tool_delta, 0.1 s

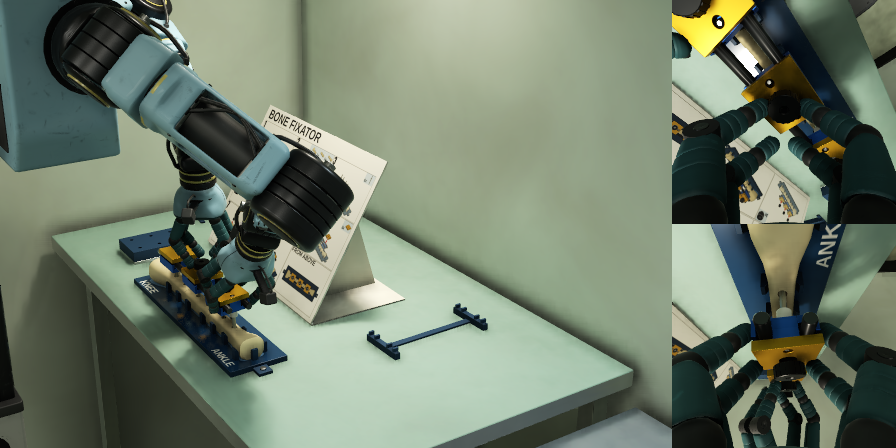R -173 706 1465, -34 81 48, -85 -5 -52, 48, tips 19 -31 131, 19 33 131, -19 28 131, -19 -28 130. L -225 685 1566, 1 100 8, -99 0 11, 21, tips 19 18 131, 19 -19 131, -19 -11 129, -19 12 129. Base. Camera 795, 0 37 93, 100 0 0

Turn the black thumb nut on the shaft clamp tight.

R500500501500500500485t500503500i500492499m500499500r500504500 L503490500505499568485t499496499i500504499m500496501r500503501 B500500500
